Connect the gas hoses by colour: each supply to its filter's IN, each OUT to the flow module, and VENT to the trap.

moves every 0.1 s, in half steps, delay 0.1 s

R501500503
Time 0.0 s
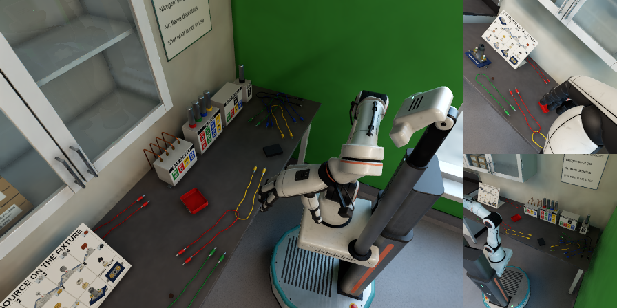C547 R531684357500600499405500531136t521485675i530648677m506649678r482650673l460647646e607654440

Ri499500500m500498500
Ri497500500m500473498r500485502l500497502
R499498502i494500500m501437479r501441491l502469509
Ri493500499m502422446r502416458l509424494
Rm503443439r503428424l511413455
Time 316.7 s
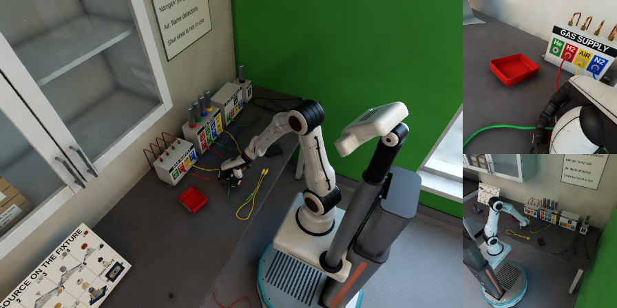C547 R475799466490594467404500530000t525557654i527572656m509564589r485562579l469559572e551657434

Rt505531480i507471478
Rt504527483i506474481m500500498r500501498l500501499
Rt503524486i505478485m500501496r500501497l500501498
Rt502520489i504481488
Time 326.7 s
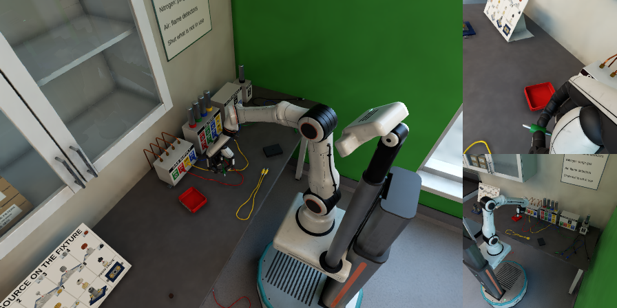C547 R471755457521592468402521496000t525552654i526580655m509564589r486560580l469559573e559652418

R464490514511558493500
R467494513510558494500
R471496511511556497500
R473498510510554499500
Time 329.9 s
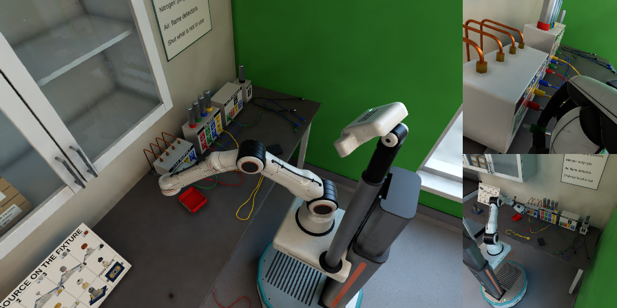C547 R412789473475593526550490586000t525552654i526580656m509565586r485561577l468560570e504683414

Rm500500502r500501501l501499501
hold
hold
R500498500501504503500t502515493m500499501r500499501l501500501
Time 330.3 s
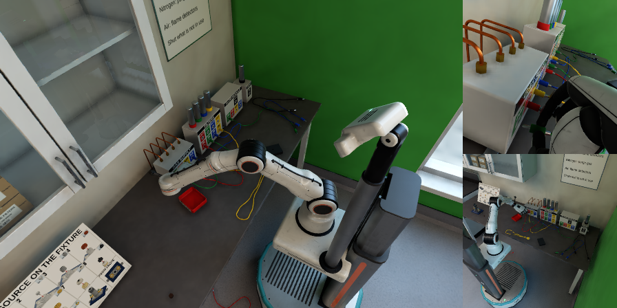C547 R412789473475593526550490586000t525551654i527580656m509565587r486562578l468560571e504683414

R497496501505510507500
R493498501505510507500
R492500502502506504500
R493500505
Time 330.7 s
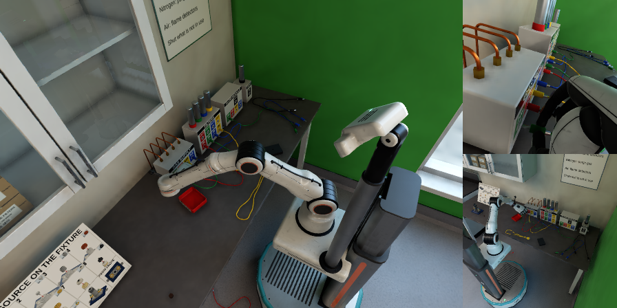C547 R411789473473592529555490583000t525551654i527580656m509564588r486561579l469560571e503685414

R492498507
R493498505
R493498505
R493498505
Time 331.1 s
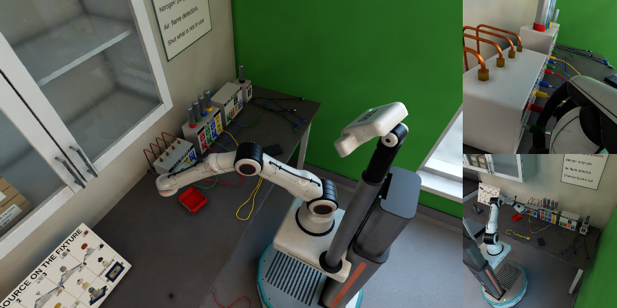C547 R409789475473592530556490582000t525551654i527580656m509564588r486561579l469560571e502687414

R490498506t503518491i502483491m500500501l500499501
R488498505t504522488i503480488
R490498506t505525486i503477486
Rt506528484i503475484l501500500
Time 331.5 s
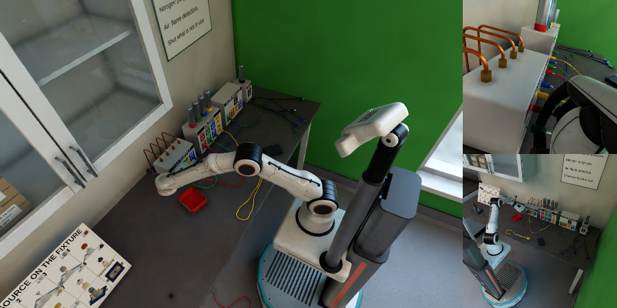C547 R407789475473591530556490582000t523552654i527580656m509564589r486561579l468559572e501688415

Rt507531481i506473482
Rt508532480i507471481
hold
R499500502498496496500t504517491i503484491
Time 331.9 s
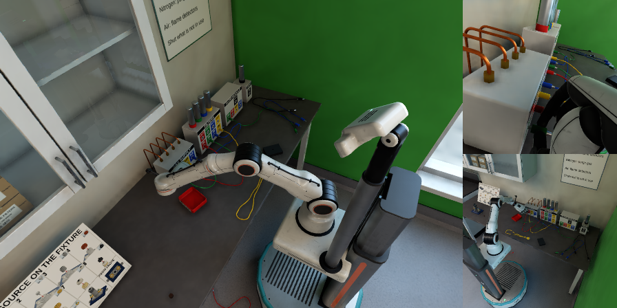C547 R407789475473591530556490582000t523552654i526579656m509564589r486561579l469559572e501688415

R501504503495490493500t499500500i500499500
R502504501495488493500t499499500i500501500
Rt500498500i500501500
R506504497t500498500i500502500
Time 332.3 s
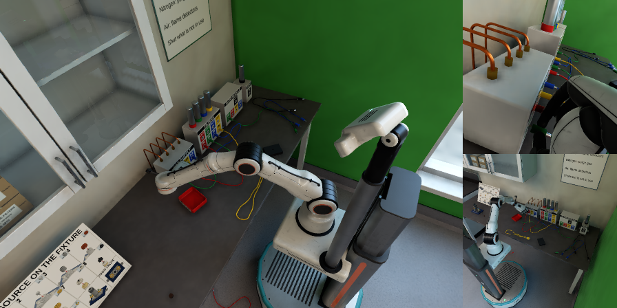C547 R408789475475593526550490586001t523550654i526581656m509564589r486561579l469559572e502687415

R513506494498500499500t500498500i500502500
R521508491t500497500i500504500
R525508489t500497499i500505500
R519504490500500500500
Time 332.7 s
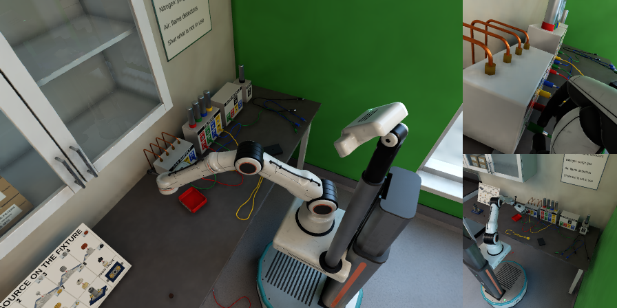C547 R410790474475593525550490586005t523547654i526583655m509564589r486561579l469559572e503685415

R512500495t500500499i499503501
Rt500501500i499503500m500499502r500499501l500499501
Rt501501501i499503501m500499508r500498506l501498505
Ri499503501m500497510r500498505l502496506
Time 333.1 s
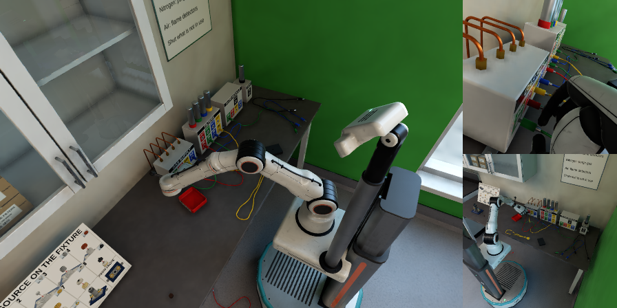C547 R412791473475593526550490586007t523546653i526586656m509564589r486561579l468559572e504684414

Rt501500501i499503502m500498511r500498509l501498508
Rt501504501i500498501m499500510r500498510l501499509
Rt500505501i500496501
R503498499i500495500
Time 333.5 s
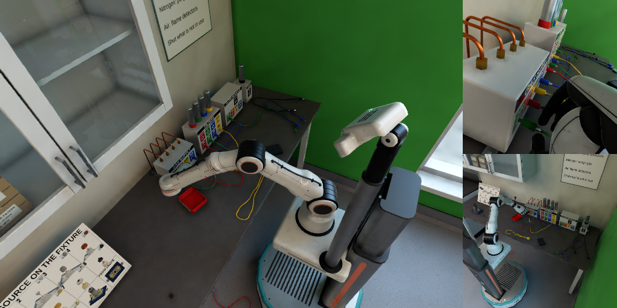C547 R412791473475594526550490586005t524547654i525587657m509561602r486558589l469555581e504684414

Rt500504500i500495500m500500501
Ri501494500
Rt500503500
Rt500498500i501494500
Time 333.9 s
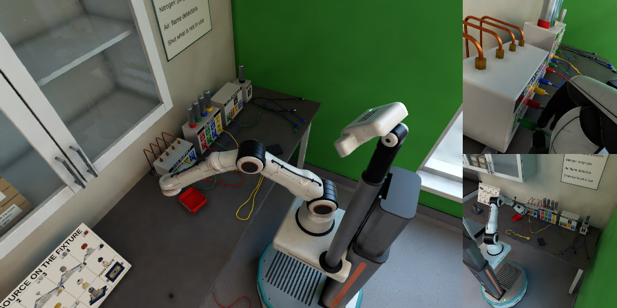C547 R412791473475594526550490586000t524552655i526581657m509562605r486557594l470556585e504684414

Ri500494499
Rt501510495i501490494m500500498r500500499l500500499
Rt503523488i504481487m500500495r500500496l501500496
R497498501t504528485i505478484
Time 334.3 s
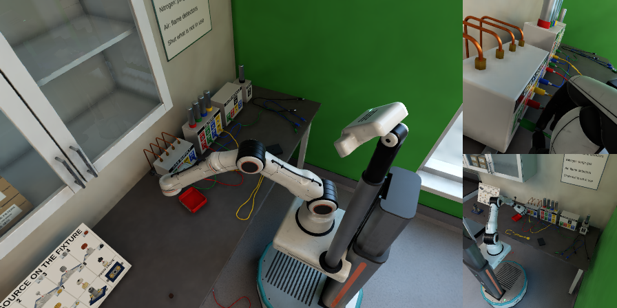C547 R412791473475594525550490586000t524552655i526576657m509561605r486557594l470556585e504684414

R492494502i505477485m500500495r500500496l501501496
R485490503t505527485i506476483m500500495r500500496l501501496
R479492504t505529482i506473480r500500496
R476494505t506532480i507470478m500500496r500501496l501501497
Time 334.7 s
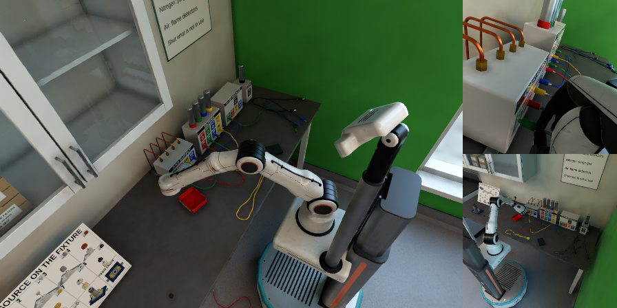C547 R412790473476594526551490585000t523555653i526576656m509562598r486557587l470557579e503685414

R473494508i507470477m500500496r500501496l500501497
R471494507m500500496r500501496l500501497
R476496505m500500496r499501496l500501497
hold
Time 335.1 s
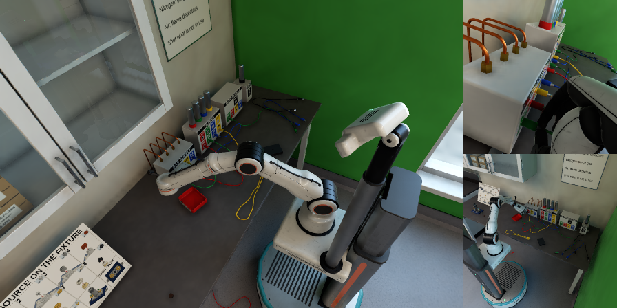C547 R410790473476594526552490585000t522557653i526578656m509562593r486558583l470558575e502686414

Rm500501497r499502498l500501498
hold
R485494503t508528483i507470479m500501499
R499496502t506516491i504482488m500500503r500499502l501499502
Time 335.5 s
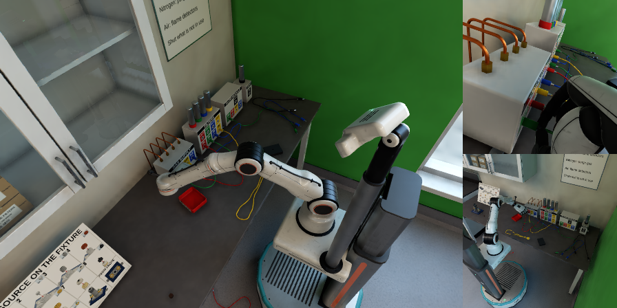C547 R410790473475593526552490585000t522557653i526578656m509563590r486560580l469559573e502686414

R506498501t503498499i500501497m500499510r500498506l501497508
R504500500t503488502i499511500m500499514r500498511l501497510
R505490498t502487502i499512500r500499509
R509464496t501488503i499511502m499500507r500500506l500499505
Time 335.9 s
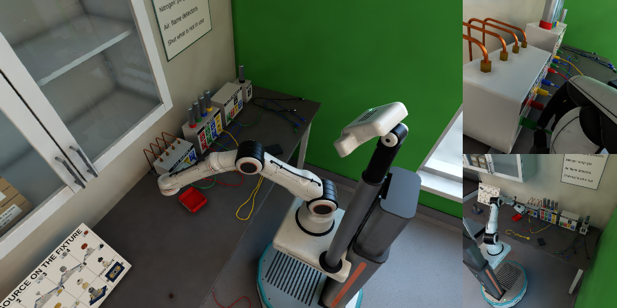C547 R411790473475593526550490586000t525551653i526583655m509561601r486557589l470556581e503685414

R521440487500498500500t499496501i499503501r500500503
R544428472497496501500t499501500r500500502
R564426460495490502500i500498500
R574436455492484502500
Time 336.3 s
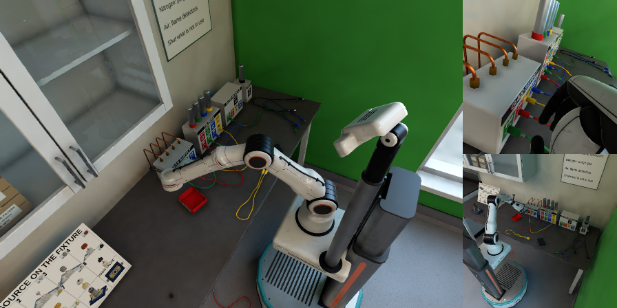C547 R419775468473594523547492588010t524544655i525590657m509561605r486557593l469555585e516671412

R577448454489482503500
R568458458489484503500
R552470465492488502500
R527486481496494500500
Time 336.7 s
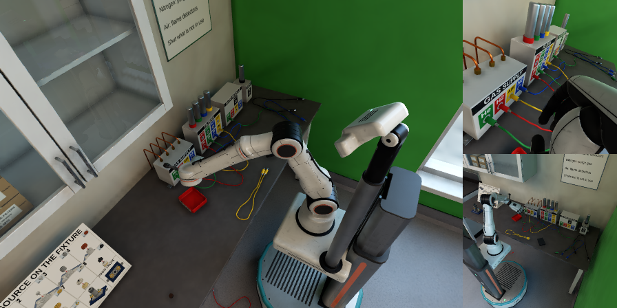C547 R433766458467594513535499594009t524545655i525589657m508561605r486557593l469555585e537658409

R507496495
hold
R499500502498500499500
hold
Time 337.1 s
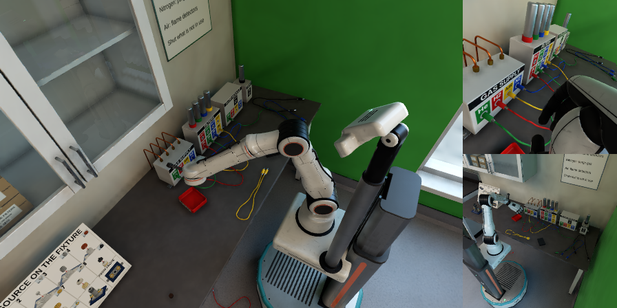C547 R434765457468594512535500594009t524545655i525589657m508561605r486557594l469555585e538657408

R500500500
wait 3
R500500500
hold
hold
R500500500 B499500500
B493500500
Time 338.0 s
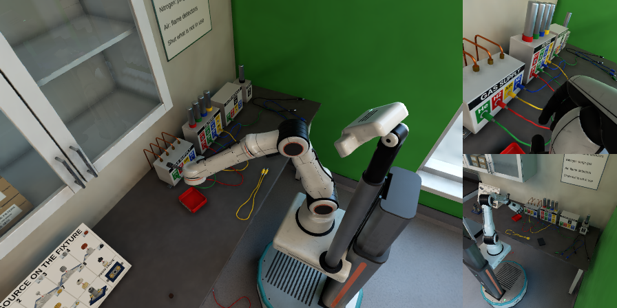C547 R434765457468594512535500594009t524545655i525589657m508561605r486557594l469555585e538657408

B482500500
B470500500
B459499500
B451499500
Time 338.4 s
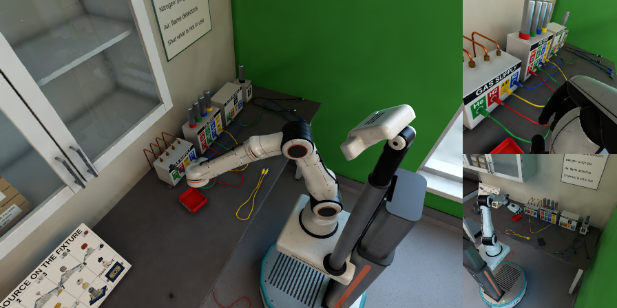C547 R441766453468594511535500594009t524545655i525589657m508561605r486557594l469555585e548657402

B445499501
B440499501
B436499500
B435500500
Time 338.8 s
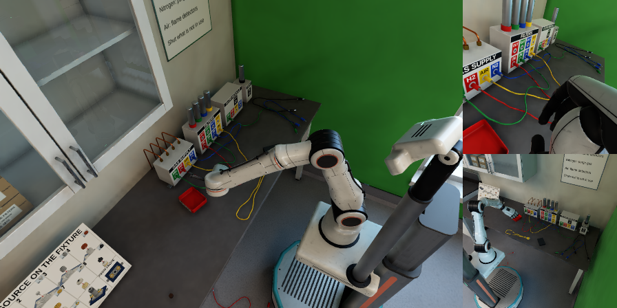C547 R464766440468594512535500594009t524545655i525589657m508561605r486557594l469555585e571657389

B436500501
B438500501
B442500500
B447500500
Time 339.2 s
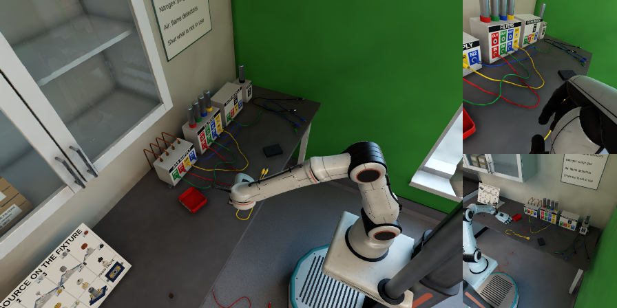C547 R487766426468594512534500594009t524545655i525589657m508561605r486557594l469555585e594657375

B457499501
B465499501
B476500500
B486500500
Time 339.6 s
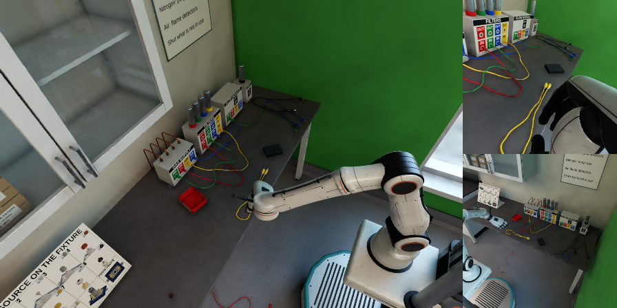C547 R503765416468594512534500594009t524545655i525589657m508561605r486557594l469555585e608657367

hold
hold
hold
hold
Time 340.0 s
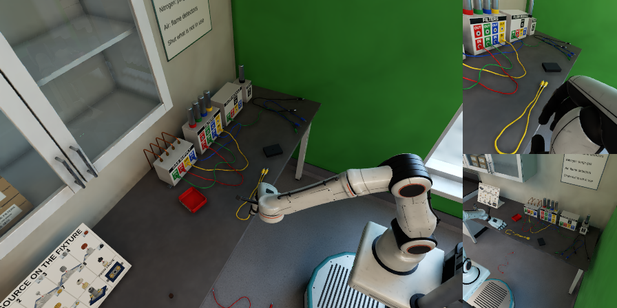C547 R505766415468594512534500594009t524545655i525589657m508561605r486557594l469555585e609657367

hold
R515504486495488497500
R528510470490472494500
R541516456487458490500
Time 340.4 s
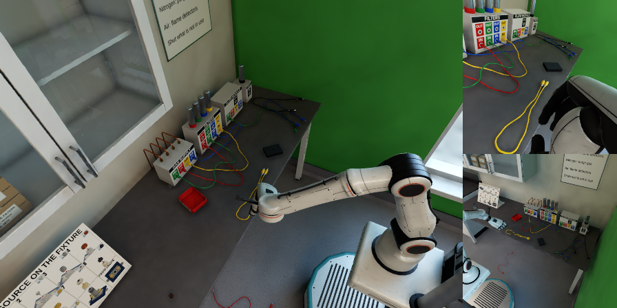C547 R506766414469595509531501595009t524545655i525589657m508561605r486557594l469555585e610657367

R548522444484448488500
R551524439483444486500
R548522440483442486500
R545522441484442488500
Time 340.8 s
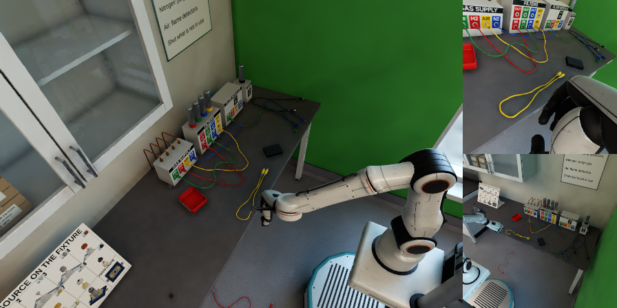C547 R517772399480597486490512599009t524545655i525589657m508561605r486557594l469555585e626652366

R543522441484442491500
R540522447484444496500
R534520453485450498500
R528518459486454501500
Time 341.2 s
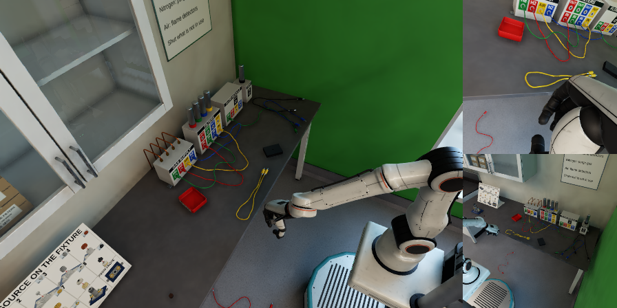C547 R525777388493596472455522587009t524545655i525589657m508561605r486557594l469555585e633650365

R522516464487458502500
R520514465487462502500
R518514469489464503500
R517514470491464504500
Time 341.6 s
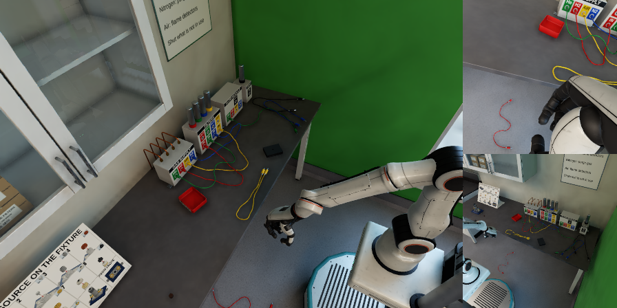C547 R531781378503593464430528566009t524545655i525589657m508561605r486557594l469555585e636650366

R516514472490464506500
R514514471492466507500
R513514473491468508500
R512512475491468508500
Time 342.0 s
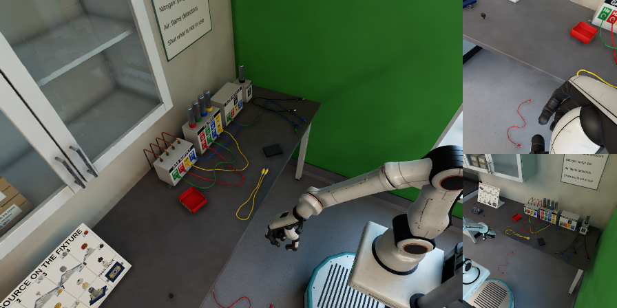C547 R534784372511592461414528542009t524545655i525589657m508561605r486557594l469555585e634650366

R510514474491464508500
R510516471491460511500
R511516469492458514500
R511520465491452516500
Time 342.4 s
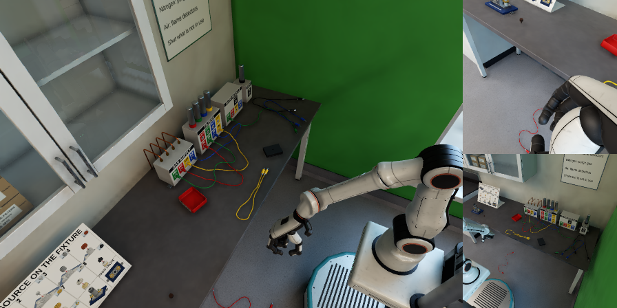C547 R537788365516590461403522512009t524545655i525589657m508561605r486557594l469555585e628651369

R513524461493448517500
R511528460495444520500
R510526462494446522500
R509524468494452519500
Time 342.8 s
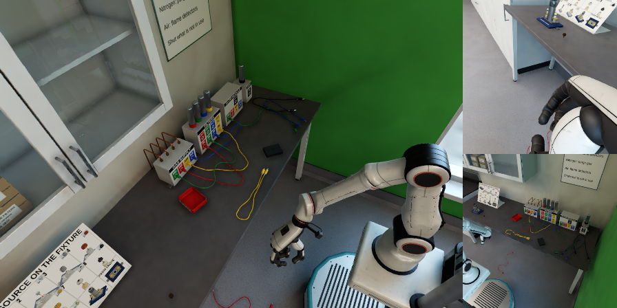C547 R540794357519592466405510471009t524545655i525589657m508561605r486557594l469555585e618654373

R507518476496464516500
R504510484495480509500
hold
hold
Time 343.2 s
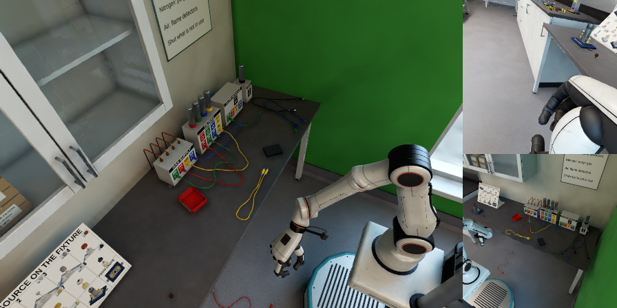C547 R541797352518593468413500450009t524545655i525589657m508561605r486557594l469555585e613656374

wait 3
R502498501
hold
hold
B504499500
